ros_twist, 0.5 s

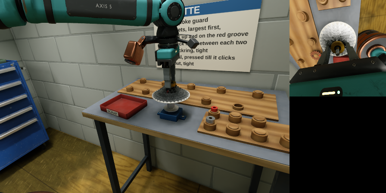R 750 0 144, 1 0 -100, -71 -70 0, 49. Base. Camera 473 -503 351, 30 86 -41, 93 -37 -10

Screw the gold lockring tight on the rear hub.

twist: {linear: {x: -0.001, y: -0.001, z: 0.000}, angular: {x: 0.01, y: 0.00, z: 0.66}}
gripper: {position: 0.049}
cmd_vel: {linear: {x: 0.000, y: 0.000}, angular: {z: 0.000}}
